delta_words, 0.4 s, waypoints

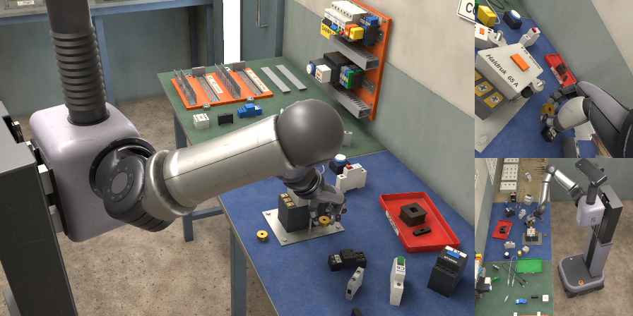R 186 714 831, 0 100 0, 95 0 32, 18, tips 13 23 104, 20 53 105, 5 53 105, -8 34 48. Base. Camera 792, 0 55 83, 100 0 0

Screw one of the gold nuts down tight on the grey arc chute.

R left 17 up 72 away 35 tipaway 0 close 15t501514496i499493498m500493497r500501499 B500500500
